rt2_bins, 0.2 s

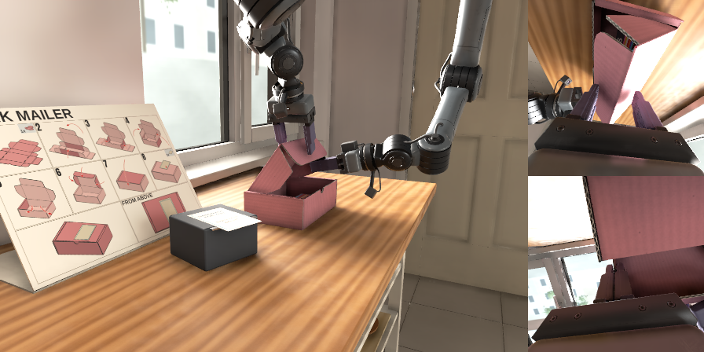R 378 -75 844, 97 8 -23, -9 100 -3, 6. L 380 41 907, 2 -37 -93, 100 5 0, 60. Base. Camera -38 922 1034, 49 -85 -20, -87 -50 0

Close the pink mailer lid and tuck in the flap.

0 128 128 128 128 128 128 254 129 128 127 128 129 128 92 128 128 128
